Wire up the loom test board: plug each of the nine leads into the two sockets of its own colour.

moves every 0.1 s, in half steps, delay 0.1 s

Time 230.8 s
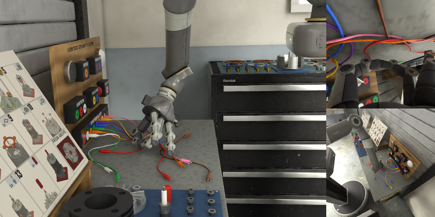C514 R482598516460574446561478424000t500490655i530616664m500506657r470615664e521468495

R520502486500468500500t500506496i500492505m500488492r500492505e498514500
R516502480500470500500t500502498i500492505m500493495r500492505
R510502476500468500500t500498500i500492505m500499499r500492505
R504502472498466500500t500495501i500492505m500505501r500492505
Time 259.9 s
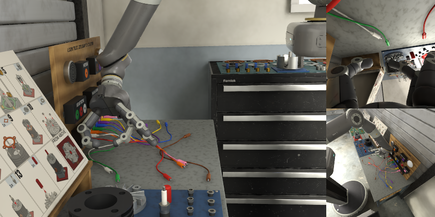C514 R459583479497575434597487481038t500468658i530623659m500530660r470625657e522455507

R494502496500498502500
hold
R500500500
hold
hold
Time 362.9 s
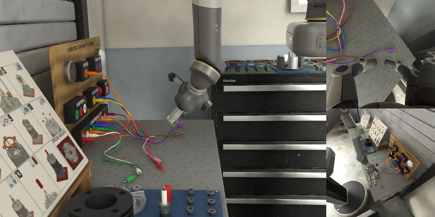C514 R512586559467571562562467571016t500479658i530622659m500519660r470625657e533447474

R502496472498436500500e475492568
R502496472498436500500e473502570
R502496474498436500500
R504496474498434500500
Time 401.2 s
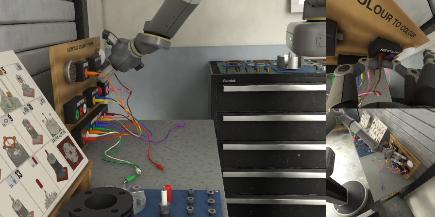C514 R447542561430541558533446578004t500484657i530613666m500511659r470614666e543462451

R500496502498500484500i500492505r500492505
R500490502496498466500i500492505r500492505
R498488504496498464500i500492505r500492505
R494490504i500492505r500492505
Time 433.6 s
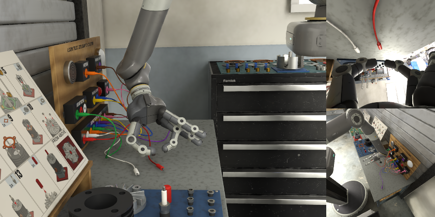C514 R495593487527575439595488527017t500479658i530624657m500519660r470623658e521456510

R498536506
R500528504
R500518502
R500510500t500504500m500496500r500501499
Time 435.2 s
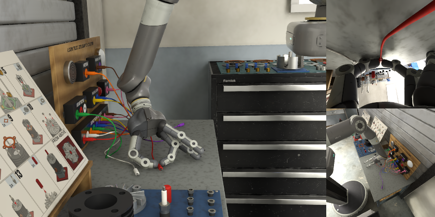C514 R494601488527575439596487527003t500485658i530620661m500512660r470615665e520463510

R500500500t500523483i500492506r500492505
R500496500r500494504
R500490500i500492506r500495503
R500484500i500492505r500494503
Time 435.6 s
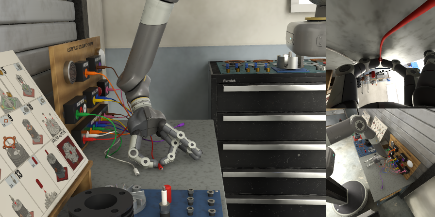C514 R494600488527575440596487527003t500485659i530614665m500511661r470607671e520462510

R500478500i500492505r500495503
R500474500i500492505m500465470r500496502
R498474500i500492505r500495502
R500478500i500492505r500497501
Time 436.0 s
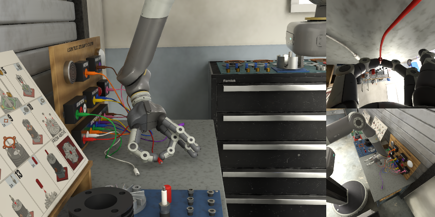C514 R494595488526575439596488527003t500485659i530605671m500511661r470601674e521457510

Ri500491504r500496501
R500496500i500493503r500496502
hold
hold
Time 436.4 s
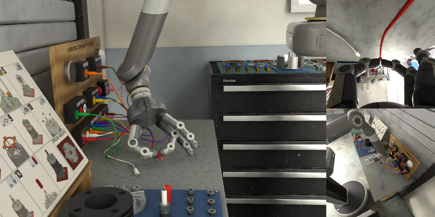C514 R494593488527575439596488527003t500485659i530596675m500511661r470596676e521456510

R500492500
R498484502500502498500
R490476508502514490500
R480470512504528482500
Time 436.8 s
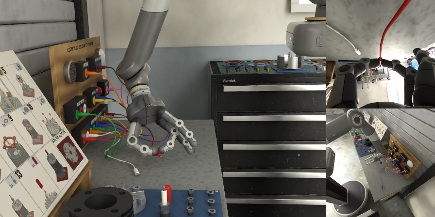C514 R493590488526574439596484522003t500485659i530596675m500511661r470595676e522454511

R472466518502542480500
R468468522500552478500
R468468524498558482500
R468470524498564488500
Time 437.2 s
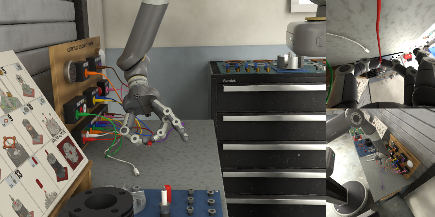C514 R486583493513572432594469486003t500485659i530596675m500511661r470595676e524449517

R468472522498566496500
R472472520500566500500
R472472518500566500500e526448510
R472474518500564500500
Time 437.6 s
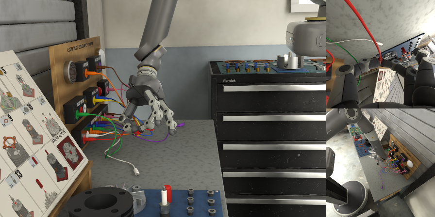C514 R478576497479571433574467441003t500485659i530596676m500511661r470595677e529437522

R472476518500564500500
R470474518500564500500
R468474516502564502500
R464474514500564500500e520464466
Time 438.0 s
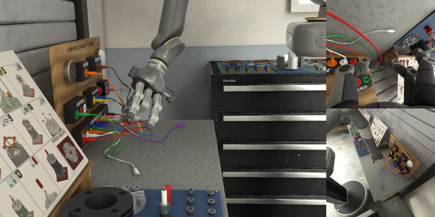C514 R471571502450572452537467413003t500485659i530596676m500511661r470595677e534428521

R458474515498564500500
R450474515496562500500
R440478515496548500500
R430482513498532502500
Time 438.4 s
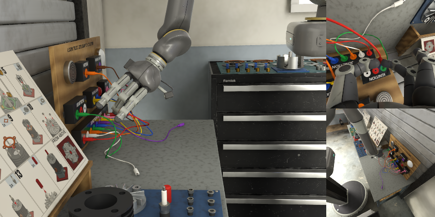C514 R460565506434571476496464407003t500485659i530596676m500511661r470595677e537423513

R432490511500516502500
R444496507
R460498503
R476498502
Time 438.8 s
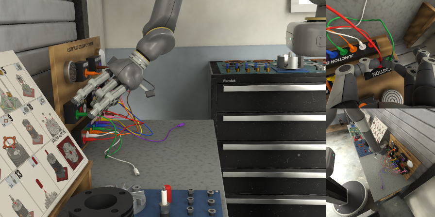C514 R448564508432571480489464407003t500485659i530596676m500511661r470595677e535426513

R490500500
hold
hold
hold
R496500502
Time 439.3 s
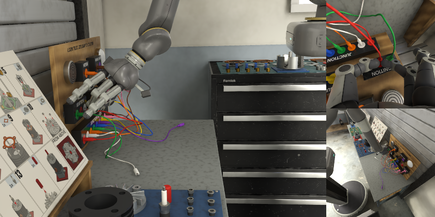C514 R446564508432571480489464407003t500485659i530596676m500511661r470595677e535426513

R494502504
R492502502
R492500502
R492500500
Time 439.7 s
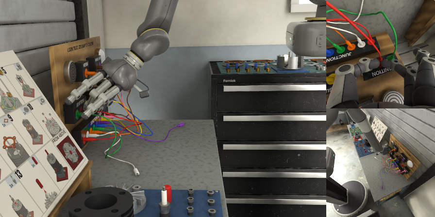C514 R445565509432571480489464407003t500485659i530596676m500511661r470595677e534427513

R494500500
R494498502
R494498502
R494498500
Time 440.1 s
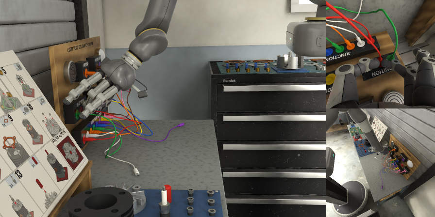C514 R444565509432571480489464407003t500485659i530596676m500511661r470595677e534427514

R494498500
hold
R494498500
hold
hold
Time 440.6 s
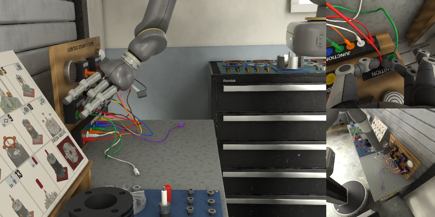C514 R443565509432571480489464407003t500485659i530596676m500511661r470595677e534427514

R494498500
R492498500
hold
R490498500
hold
R490498500
hold
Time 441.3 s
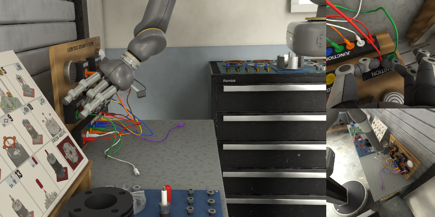C514 R443565509433571480489464407003t500485659i530596676m500511661r470595677e534428514

hold
R492496500
R494496498t500518488m500471479
Rt500506496m500489494
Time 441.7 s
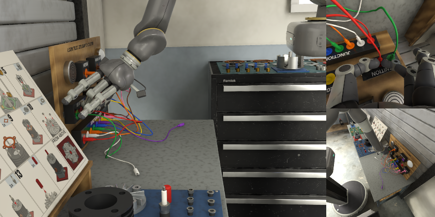C514 R443565509433571480489464407003t500485659i530596676m500511661r470595677e534427514

Rt500499500m500501500
Rt500498500m500502500
Rt500496500m500504500
Rt500495500m500505500
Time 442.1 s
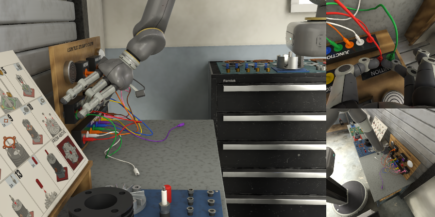C514 R442564508432571480489464407005t500484659i530596676m500512661r470595677e534427514

Ri500514493m500506500r500515492
Ri500517491r500520488
Rt500499499i500521488r500521487
Ri500516489r500516489
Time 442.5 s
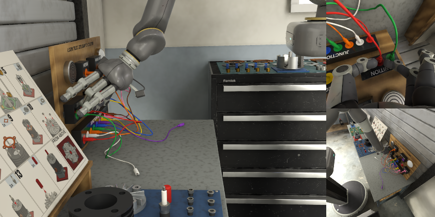C514 R442564508432571480489464407015t500480658i530611667m500518661r470612667e534428514

R502500500498500502500i500512490m500500499r500512491
R502508498490496510500i500507494r500507494
R502516498484492518500t500505500i500505496m500495499r500504496
R502516500482492520500m500495500r500502498
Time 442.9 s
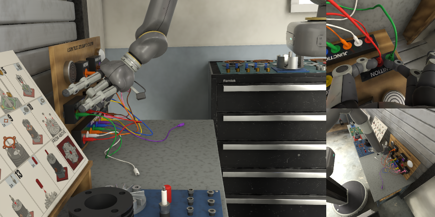C514 R442566508428564474495458410014t500480658i530624658m500517660r470622659e532431518

R498512500484494518500
R498506498490496512500t500501500m500499500
Rt500506496i500499501m500487493r500501499
Rt500515490i500496503m500475482r500497502
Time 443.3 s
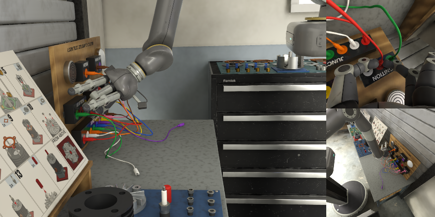C514 R442567508424556467501451413007t500484658i530623659m500514660r470622659e530436524

R500502498t500521485i500492506m500467473r500493505
Ri500491507m500469475r500492506
Rt500522485i500492506m500468476r500495504
R500498498500500498500i500492505r500498501
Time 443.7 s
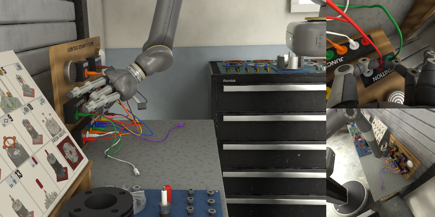C514 R442567508424556467501451413004t500485657i530614666m500512658r470609670e529436524

R500496498498496488500i500492505e506488488
R500492498498490476500i500492505r500499500e508480482
R500492500498488472500i500492505r500495503e510480486
R498490500498490472500i500492505r500493504e506486488
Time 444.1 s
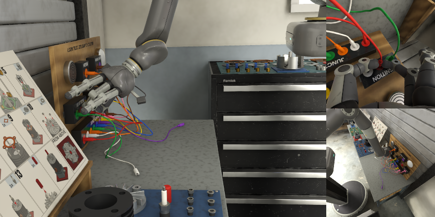C514 R442567508435566462498449414003t500485657i530605672m500511659r470608670e531433522

R494492502500494480500i500493504r500493504e504492490
R490496502e500500496
R486496500m500468476r500496502e498504498
R482496500e496506500
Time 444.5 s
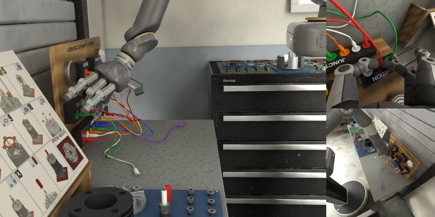C514 R442566508442571461496449414003t500485657i530598675m500511658r470601674e531433520

R478496500i500499500r500497501e496506500
R478496500r500497501e496508498
R478496500
R472494502i500497501m500468475r500497501
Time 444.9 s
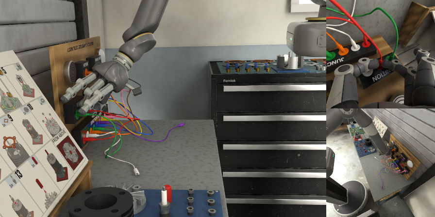C514 R441567508442571461496449414003t500485657i530597675m500512658r470597675e531434520

R470494502
hold
R480494502
R492494500
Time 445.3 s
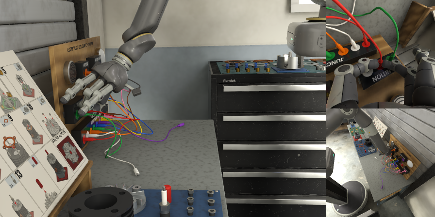C514 R441567508442571461496449414003t500485657i530595676m500512658r470595676e531434520

R500494500
R502494500
R502494500
hold
hold
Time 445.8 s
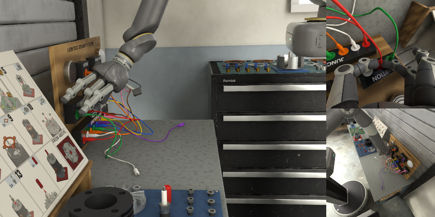C514 R441566508442571461496449414003t500485657i530594676m500511659r470595676e531433520

R502498500
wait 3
R500500500
hold
hold
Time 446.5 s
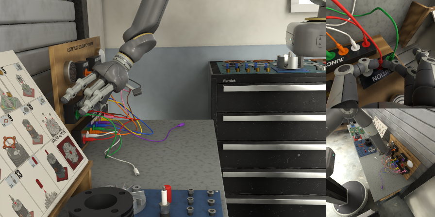C514 R441567508442571461496449414003t500485657i530594676m500511659r470595676e531433520

hold
Rt500519488m500472480
R502498500t500508495m500487493
R502496500t500499500m500499500
R500496500t500498500m500501500
Rt500497500m500503500
Rt500497499m500503499
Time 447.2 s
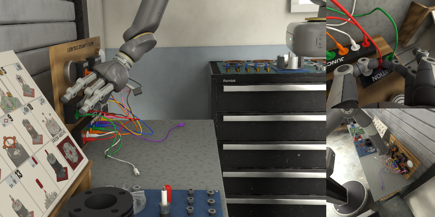C514 R441566508442571461496449414007t500482658i530594676m500513659r470595676e531433520

Rm500503499
Rt500498499m500502500
Rt500499500i500509496m500502500r500508496
Ri500519490m500502501r500517491
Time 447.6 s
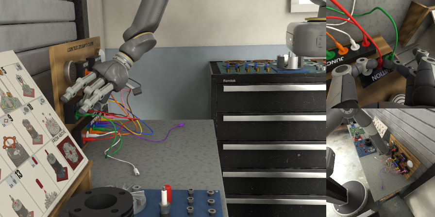C514 R441566508442571461496449414013t500480657i530596676m500516659r470596676e531433520

Rt500500501i500520489r500517491
R502500500i500516489r500516490
Ri500510492m500501501r500514489
R506494502i500505496r500511491
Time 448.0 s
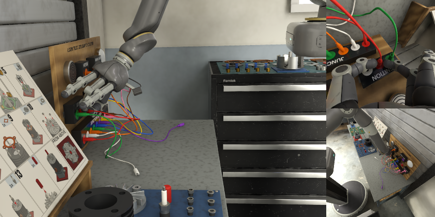C514 R441566508442571461496449414015t500479658i530615665m500517660r470616664e531433520

R510488504r500508493
R518480506
R526474508t500499500i500505496m500502500
R532478500500492500500i500505495r500501499
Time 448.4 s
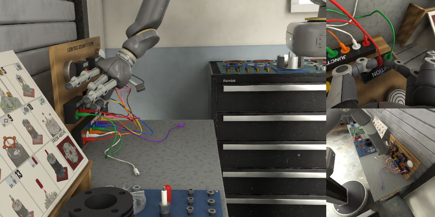C514 R445562509441571461496449414015t500479658i530620661m500518660r470624657e534428521

R536488486502484500500
R536504474508472500500i500504496
R538514465512460502500
R541522459512448506500
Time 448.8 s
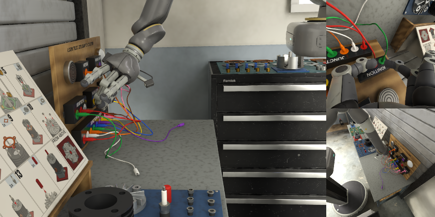C514 R453562504449573453515454412017t500479658i530620661m500519660r470624657e535426520

R541524457514438508500
R541524457514432510500
R539524455512430512500
R537526456506432510500
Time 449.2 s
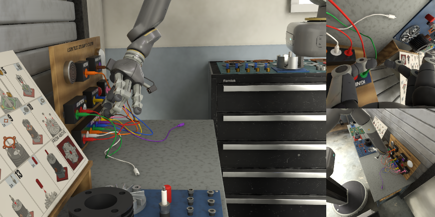C514 R463567494470575441560466427018t500479658i530621661m500520660r470624657e532431518

R533524460498434504500
R530526462496436502500i500505496
R531530460498438506500
R533532460500442514500
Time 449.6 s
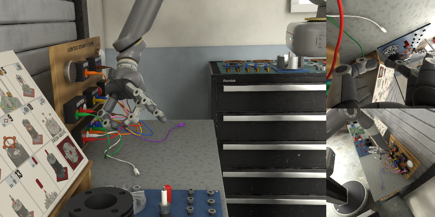C514 R471573485500574432589469466018t500479658i530623658m500520660r470624657e526442516

R530532462500450520500i500501499
R526532470500460522500
R522532476500468522500e494516474
R514526482500480516500e496512480
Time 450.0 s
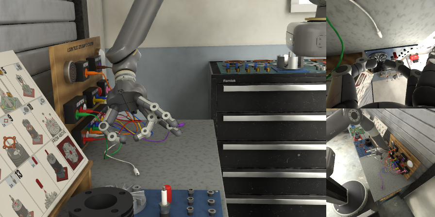C514 R477581478510575434599485498018t500479658i530625657m500520660r470624657e524447511

R508518490500492506500
R504510498
R500502500
hold
